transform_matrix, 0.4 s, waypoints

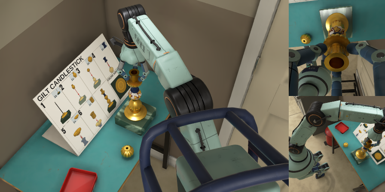R 428 -300 276, -1 1 -100, -62 -79 0, 39, tips 0 -28 147, 24 14 147, -24 13 147. Base. Camera 1 430 1144, 30 -57 -76, -89 -47 0
matrix: 0.787 -0.616 -0.006 0.428 -0.616 -0.788 0.006 -0.300 -0.008 -0.001 -1.000 0.276; gripper: 0.039; thumb: 0.000 -0.028 0.147; index: 0.024 0.014 0.147; middle: -0.024 0.013 0.147
base: 0.000 0.000 0.000

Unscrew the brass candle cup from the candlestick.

matrix: 0.056 -0.998 -0.004 0.428 -0.998 -0.056 0.009 -0.299 -0.009 0.004 -1.000 0.276; gripper: 0.032; thumb: 0.000 -0.023 0.147; index: 0.019 0.011 0.147; middle: -0.019 0.011 0.147
